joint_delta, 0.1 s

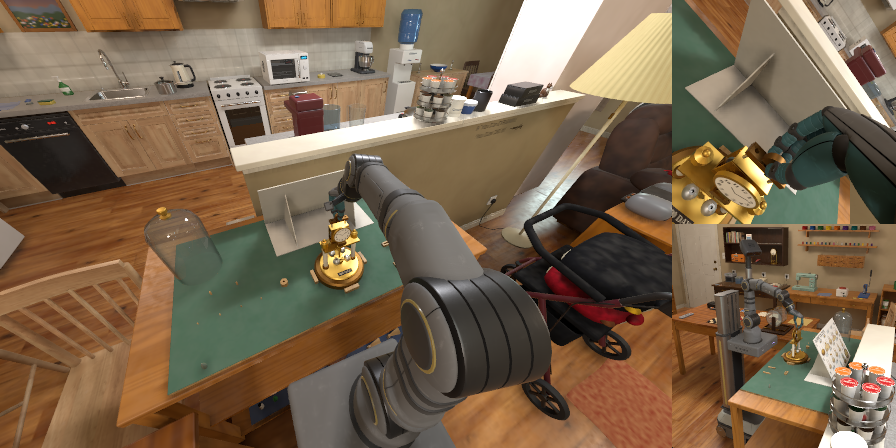R joints 6 -9 -6 110 9 43 -20, 459 -56 248, -2 -5 -100, 100 5 -2, 4, tips 13 32 105, 20 48 105, 6 48 105. Torso joints 532. Base. Camera 16 128 660, 68 -27 -68, -37 -93 0

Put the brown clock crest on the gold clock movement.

R500501500508501491499496t501509497i499495498m500495498 B500500500
